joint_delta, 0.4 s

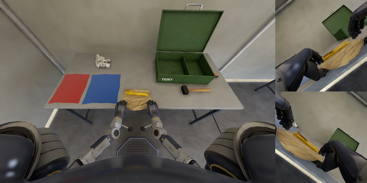R joints -34 -23 1 83 -130 -31 139, 414 -86 27, 69 12 -71, 70 12 70, 25, tips 15 27 124, 21 66 125, 4 68 125, -12 66 121, -28 68 109. L joints -43 -25 7 84 -126 -32 138, 412 99 28, 69 -13 -71, -70 13 -70, 26, tips 15 -26 124, 21 -66 125, 4 -67 125, -12 -66 122, -28 -69 109. Torso joints 657. Base. Head 0 57. Camera 101 0 725, 54 0 -84, 0 -100 0

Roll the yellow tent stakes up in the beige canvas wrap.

R531494482509498519490487t499506500i500493500m500492500r500493500l500493500 L509496493506512511489489t500494500i500507500m500506500r500507500l501507500 E501500
